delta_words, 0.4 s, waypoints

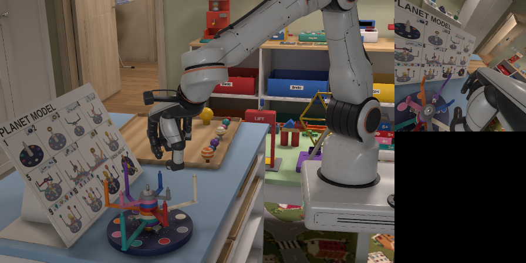R -85 451 1057, -6 100 1, -45 -4 89, 25, tips 23 34 155, 24 100 156, 9 62 105, -14 57 94, -30 56 85. Base. Camera 590, -1 33 94, 100 2 0

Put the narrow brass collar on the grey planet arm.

R left 18 down 32 away 139 tipnear 2 cw 5 tipleft 3 open 1t500499499i500500500m500500500r500500500l500500499 B500500500
